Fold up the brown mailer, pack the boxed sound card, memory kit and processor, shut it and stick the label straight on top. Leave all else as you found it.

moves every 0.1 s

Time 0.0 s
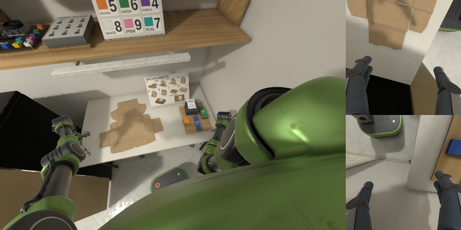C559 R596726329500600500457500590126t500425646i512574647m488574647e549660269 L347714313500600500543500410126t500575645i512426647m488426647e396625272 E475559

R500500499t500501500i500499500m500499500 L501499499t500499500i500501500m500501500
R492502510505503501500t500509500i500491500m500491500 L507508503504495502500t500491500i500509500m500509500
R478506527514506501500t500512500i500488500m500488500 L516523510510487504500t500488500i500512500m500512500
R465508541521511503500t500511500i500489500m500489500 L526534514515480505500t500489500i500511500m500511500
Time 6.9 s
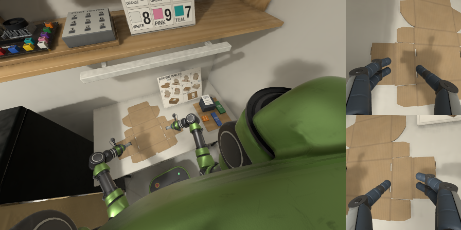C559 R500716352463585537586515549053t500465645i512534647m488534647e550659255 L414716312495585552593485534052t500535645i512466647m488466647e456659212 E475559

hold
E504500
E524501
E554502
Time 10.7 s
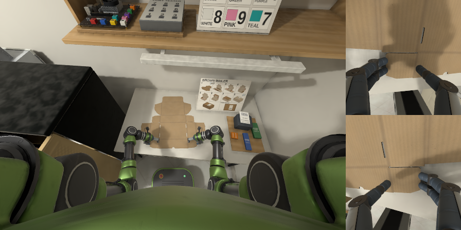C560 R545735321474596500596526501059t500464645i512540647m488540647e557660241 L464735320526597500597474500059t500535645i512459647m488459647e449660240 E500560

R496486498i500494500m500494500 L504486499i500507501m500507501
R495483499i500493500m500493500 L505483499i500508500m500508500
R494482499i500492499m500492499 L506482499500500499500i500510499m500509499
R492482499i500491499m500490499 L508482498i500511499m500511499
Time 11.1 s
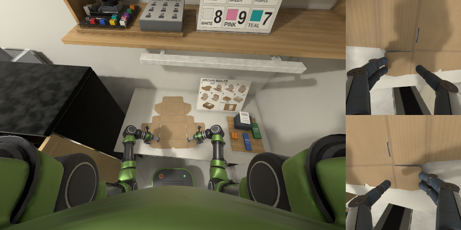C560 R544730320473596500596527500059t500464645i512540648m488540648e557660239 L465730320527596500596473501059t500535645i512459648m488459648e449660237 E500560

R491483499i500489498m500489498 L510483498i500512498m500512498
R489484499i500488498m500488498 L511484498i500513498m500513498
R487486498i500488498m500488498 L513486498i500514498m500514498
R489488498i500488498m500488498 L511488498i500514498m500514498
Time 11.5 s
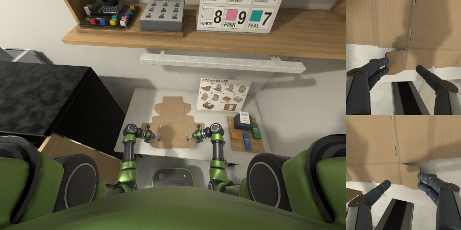C560 R541724321474597500597526500056t500464645i512538647m488538647e557660237 L467724320526597500597474501057t500535645i512461647m488462647e449659236 E500560

R503494498i500488498m500488498 L498494498i500514498
R518502499m500489499 L482502498i500513498m500513498
R526512500 L474513499
R525519500i500504501m500504501 L475519500i500496501m500496501
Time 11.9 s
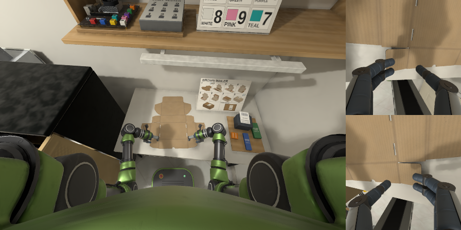C560 R545723320472596500596528500045t500464645i512527645m488527645e556660238 L464723320527596500596473500043t500535645i512475645m488475645e450659237 E500560

R516526499i500507501m500507501 L484526499i500492501m500492501
R508527499i500507501m500507501 L492527499i500492501m500492501
R503519499 L497520498i500495501
hold
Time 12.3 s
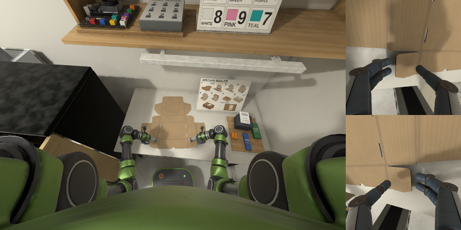C560 R549732320472596500596528500052t500464645i512533646m488533646e557660241 L459732320528596500596472500051t500535645i512467646m488467646e449660240 E500560

hold
R500500499
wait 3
L500500500
R499500500
hold
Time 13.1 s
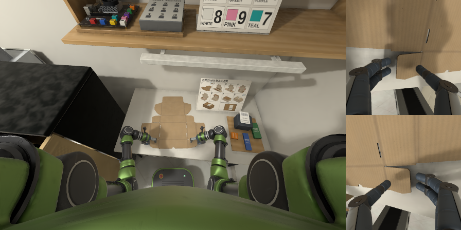C560 R549733320472596500596528500052t500464645i512534646m488534647e557660241 L459733320527596500596473500052t500535645i512466647m488467646e449660240 E500560

hold
hold
R498503500 L504503499
R495506500 L509506499
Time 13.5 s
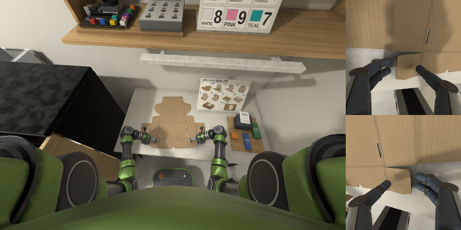C560 R549734320472596500596528500052t500464645i512534646m488534647e557660241 L460734320527596500596473501052t500535645i512466647m488466646e449660240 E500560

R487506500 L516506499
R480502499 L522502499
R478495499 L522494499
R480488499 L520487499
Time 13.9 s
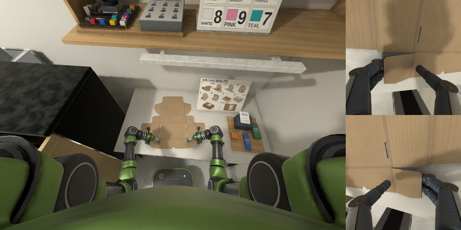C560 R542734321473596500596527500053t500464645i512534646m488534647e557660240 L467734320527596500596473500052t500535645i512466647m488466646e449660239 E500560

R483482498 L517482500
R485479498 L515480499
R484480499500499501500 L516480499500499499500
R483481499500499502500 L518481499500499498500m500500501
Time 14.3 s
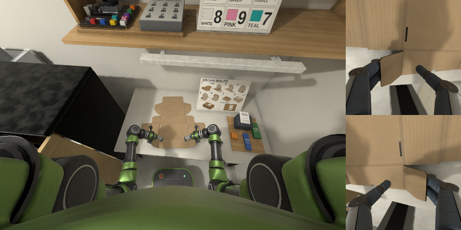C560 R537727321472596500596528501054t500464645i512535646m488535647e557660238 L473727320527596500596473501053t500535645i512465647m488465646e449659236 E500560

R480484499500500504500 L520484500500500496500
R478487499500500505500 L521487500500500494500i500501499
R477491499500500506500i500498501 L523492499500500493500i500502499m500501500
R476496499500500507500 L524496499500500493500i500503499
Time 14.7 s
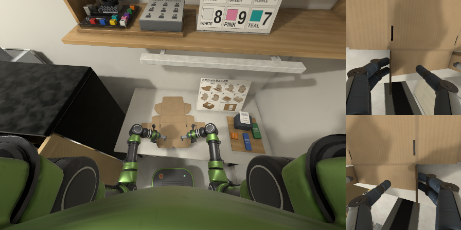C560 R529723321467594499594533501054t500464645i512536647m488536647e557660236 L480723320533594500594467501054t500535645i512464646m488464647e448659235 E500560

R476502499500500507500i500497500m500498500 L524502499501500493500m500502499
R477507499500500507500i500497500 L523506499501500493500i500503500m500503499
R479512499500500507500 L521512499500500493500
R482516498500500508500 L518516499500500493500
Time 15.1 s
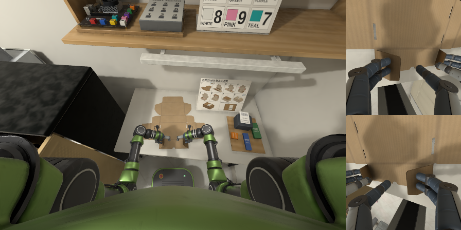C560 R521726321459591499591541501053t500464645i512535647m488534647e558660237 L489726320541591500591459501052t500535645i512466646m488466646e448659236 E500560

R487520498500500508500 L513520499500500492500m500501500
R491521499500500508500i500498499 L509521499501500492500
R495515499 L505515499m500499500
R498505499m500501500 L502505499
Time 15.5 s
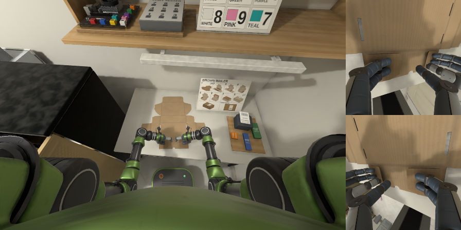C560 R517732320452588499588548501051t500464645i512532646m488533646e558660241 L492732320548588500588452501051t500535645i512467646m488467646e448660239 E500560

R501489499501500499500i500501500 L499489499500500501500
R503475499501500496500 L497475499500500504500i500499501
R506465499501500493500i500502500 L494465499500500507500
R509462499500500491500 L491462499500500509500i500499500
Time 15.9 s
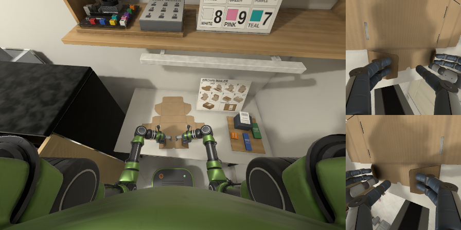C560 R519725320456590500590544501053t500464645i512533646m488535647e558660237 L491725320544590501590456501052t500535645i512466647m488466646e447659236 E500560

R512462498500500489500 L488462499500500511500
R514465502500500488500 L486465502500500512500
R518479518500500491500 L481479517499500509500
R522496536500500494500 L477496535500500506500
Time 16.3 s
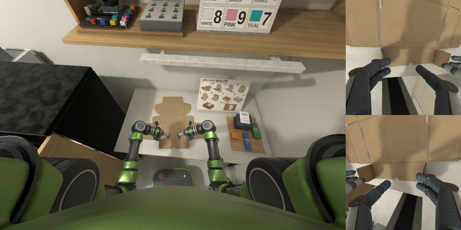C560 R525713324468595500595532501053t500464645i512534646m488535647e558660237 L484713324532595501595468501052t500535645i512466647m488466646e447659236 E500560

R526508549 L473508548
R527512553 L472512553
R527511553500500499500 L472511553500500501500
R526511552 L472511552
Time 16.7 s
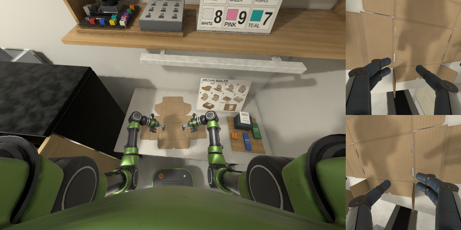C560 R534718342470595499595530501053t500464645i512534646m488535647e559659254 L475718341530595500595470501052t500535645i512466647m488466646e447660253 E500560

R526510551 L472510550500500502500
R526511551500500498500 L472510550
R527511552 L472511551
R526513551 L473513551
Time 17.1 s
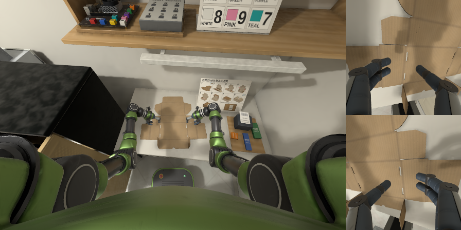C560 R543722361471596499596529501053t500464645i512534646m488535647e563655275 L465722360529596500596471501052t500535645i512466647m488466646e444656274 E500560

R523521545501501499500 L477521545501500502500
R519529537 L481529536
R512532522 L488532521
R506528509 L494529508
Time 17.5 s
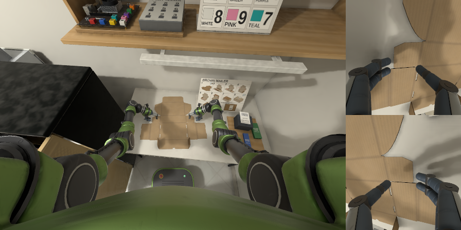C560 R550732372472596499596528501053t500464645i512534646m488535647e568645295 L459732371528596500596472501052t500535645i512466647m488466646e440646292 E500560

R501519500 L498519500
hold
hold
R499501497
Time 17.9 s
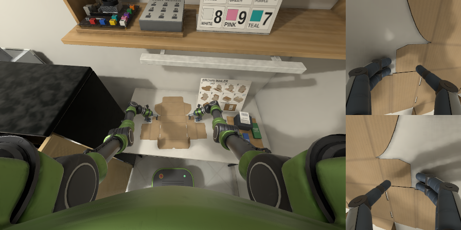C560 R550735373472596500596528501053t500464645i512534646m488534646e569641301 L458735372527596501596473501052t500535645i512467646m488466646e439644297 E500560

Li500498501m500499501
L501501499
R494501497i500500501 L508501498
R488502497500499500500 L515502497500499499500m500498501
R484502497i500500501 L519502496i500498500
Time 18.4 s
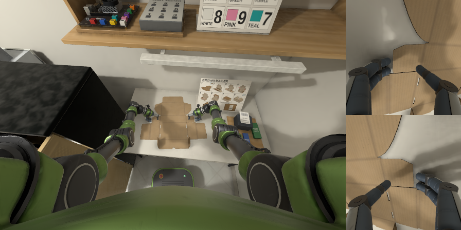C560 R548735374473596500596527501053t500464645i512534646m488534646e568641301 L461735373527596501596473501053t500535645i512465647m488466647e440644297 E500560

R484502497 L518503496
R488502496 L513503497
Rm500500501 L508502497
R495498497 L506498497
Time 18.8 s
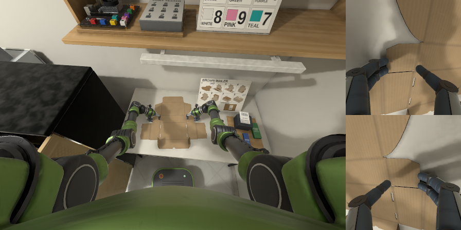C560 R545735374474597501596526502057t500464645i512538647m488538647e566642300 L464735373526596501596474502057t500535645i512461647m488460647e442645296 E500560

R496492497m500496500 L505493497i500505500m500506500
R495486496i500494500m500495500 L505487497i500506500m500507500
R495482496m500494500 L505482497i500507500m500508500
R493481496i500492499m500492499 L507480497500500499500i500509500m500509500
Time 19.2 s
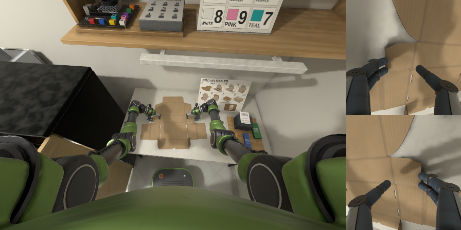C560 R544731373473596500596527502058t500464645i512540648m488540647e565645295 L465731371527596501596473502058t500535645i512460647m488460647e442647291 E500560

R492482496i500491499m500491499 L508481497i500510499m500511499
R490483497i500490498m500490499 L510483497i500511499m500512499
R488484497i500489498m500489499 L511485498i500512499m500513498
R488486498i500493499m500493499 L512486499i500506499m500507499
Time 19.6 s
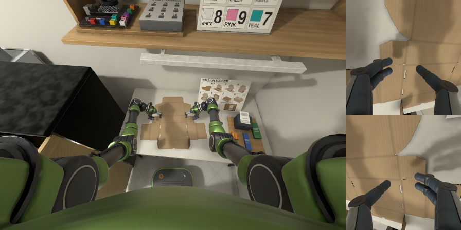C560 R542726373473596500596527502050t500464645i512532646m488532647e564647292 L468726372527596501596473502049t500535645i512469647m488469647e444649289 E500560

R491486499i500502500m500501500 L510486499i500498500m500498500
R504491498i500504501m500504500 L496491498i500496500m500495500
R520498498 L480497498i500496500
R528509499m500503500 L471509498m500497500
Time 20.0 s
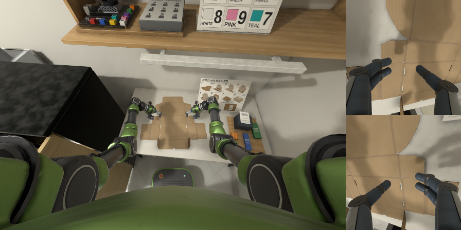C560 R542722372472596500596528502051t500464645i512533647m488533646e564648290 L467722371527596501596473502051t500535645i512467646m488467646e443650288 E500560

R526519500i500501500 L474519499
R517526500i500501500 L483526499
R509527500 L491527499
R504519499 L496520499
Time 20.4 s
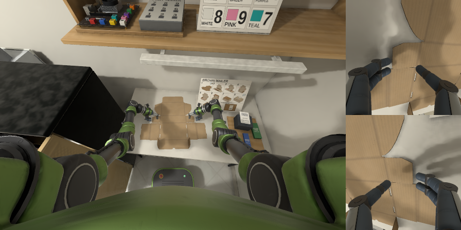C560 R549732373472596500596528502053t500464645i512534647m488534646e568644296 L460732371528596500596472502052t500535645i512466646m488466646e440647292 E500560

R501509498
L500502498
hold
hold
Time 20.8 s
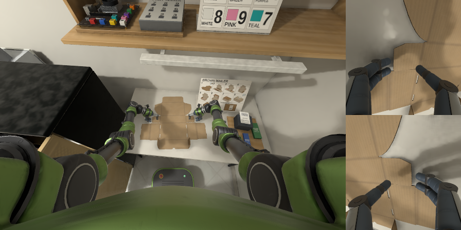C560 R550733373472596500596528502053t500464645i512534647m488534646e568643298 L460733371528596501596472502052t500535645i512466646m488466646e440646294 E500560

hold
hold
R503497499 L496478500500500501500
R505494498 L494457499500500502500
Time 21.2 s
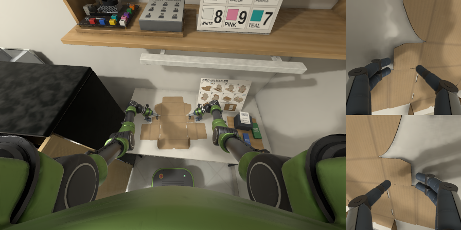C560 R550733372472596500596528502053t500464645i512534647m488534646e568643297 L459729371527596501596473502052t500535645i512466646m488466646e440646292 E500560

R507491497 L506449498500500503500
R507491496 L524456497500500504500
R504498498 L544473498500500504500
R501507499 L556487500500500504500
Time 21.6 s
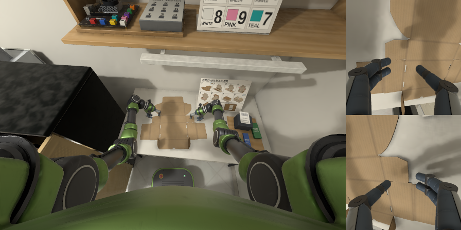C560 R552731372472596500596528502053t500464645i512534647m488534646e569644296 L468716372522598501597478502052t500535645i512466646m488466646e444651286 E500560

R498514500 L563497500499500503500
R497514500 L564500500500500503500
R498509499 L560508499500500503500
L553519498500500503500
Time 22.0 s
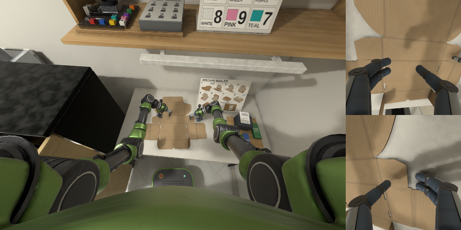C560 R551735373472596500596528502052t500464645i512533646m488534646e569641300 L490718371518598500598482502052t500535645i512466646m488466646e452651286 E500560

R499502497 L536535498500500502500
L518548500501500502500
Ri500502501 L505548500501500502500
Ri500503501m500502501 L500537500501500502500
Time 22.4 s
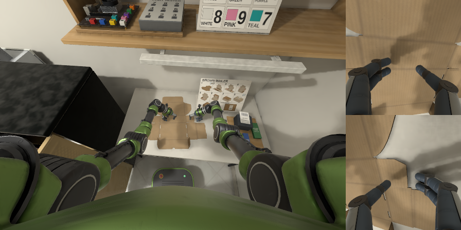C560 R551735373473596500596527502051t500464645i512533646m488533646e569641301 L497733372515599500599485502052t500535645i512466646m488466646e456647292 E500560

L499521499
hold
Ri500504501m500503501 Li500499501m500499501
hold
